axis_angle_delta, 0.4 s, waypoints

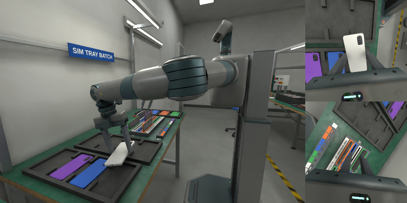R 539 185 960, 29 22 -93, 84 41 36, 30. L 483 552 881, -19 -10 -98, -97 -16 20, 75. Base. Camera 152 997 1193, 37 -91 -19, -93 -37 -2

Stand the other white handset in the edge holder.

right position: 0.1 4.3 4.0; rotation: 0.26 -0.58 0.77 22.6
left position: 3.7 -15.1 4.0; rotation: -0.32 0.74 0.59 30.8; gripper: 6.4
base: 0.0 0.0 0.0
